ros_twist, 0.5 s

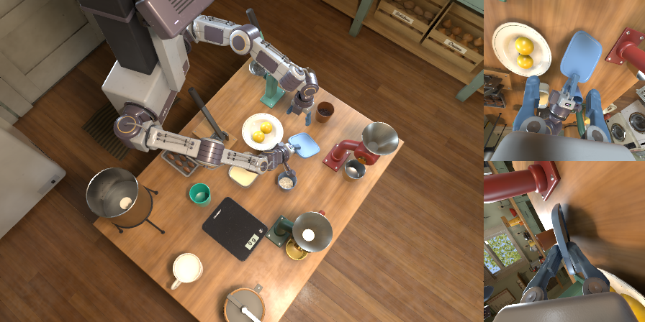R 567 21 941, 48 67 -57, -33 -46 -82, 5. L 538 98 1065, 2 -18 -98, 95 -32 7, 72. Base. Camera 541 -565 2274, -12 33 -94, 94 33 0

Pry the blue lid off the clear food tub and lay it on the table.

right_twist: {linear: {x: -0.014, y: -0.019, z: -0.069}, angular: {x: -0.21, y: 0.14, z: 0.00}}
right_gripper: {position: 0.000}
left_twist: {linear: {x: 0.000, y: 0.000, z: 0.000}, angular: {x: 0.00, y: 0.00, z: 0.00}}
left_gripper: {position: 0.072}
cmd_vel: {linear: {x: 0.000, y: 0.000}, angular: {z: 0.000}}
